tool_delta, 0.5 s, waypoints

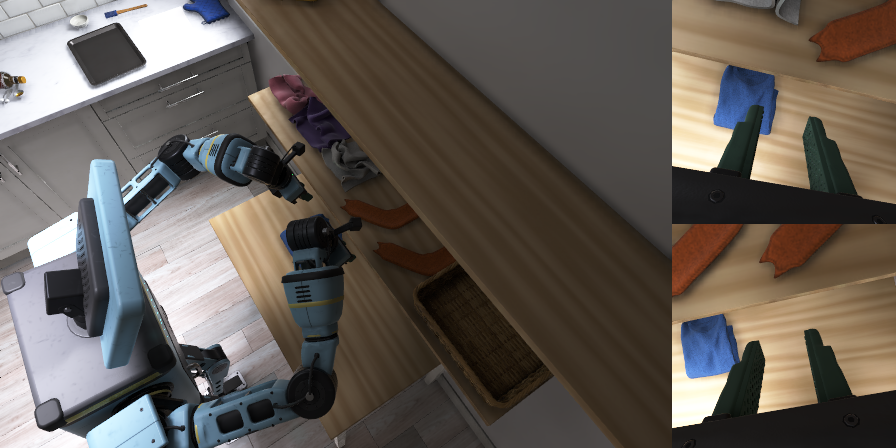R 12 972 484, 39 89 26, 54 1 -84, 34. L -99 972 665, 39 88 26, 54 1 -84, 34. Base. Camera 2236, -1 87 50, 100 1 0

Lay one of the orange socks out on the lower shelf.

R500498500500500500500 L500498500500500500500 B500479500
